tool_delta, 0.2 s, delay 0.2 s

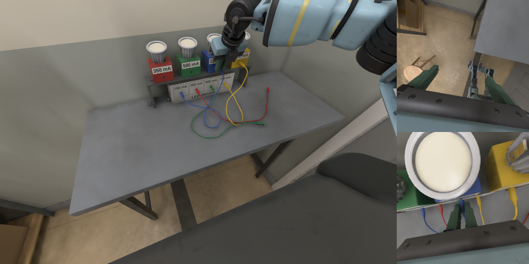R 84 270 548, -15 91 40, 94 0 35, 11. L -384 130 19, 0 100 0, 94 0 35, 110. Base. Head -20 51. Camera 1265, 0 78 63, 100 0 0

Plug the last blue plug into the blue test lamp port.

R513500505500503499489 L501500500 B500500500
